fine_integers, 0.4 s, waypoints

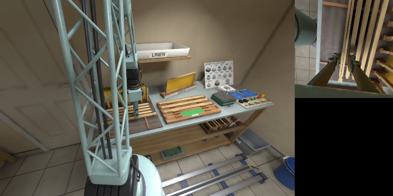R -107 -416 73, -1 0 -100, -2 -100 0, 25. Base. Head -106 37. Camera -44 127 629, -22 -77 -60, -96 27 0
-10740,-41646,7305,-31401,362,125,2534,0,0,0,-18456,6472

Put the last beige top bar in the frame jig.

-10829,-41651,4418,-31434,359,39,2534,-15,2,0,-18448,6473
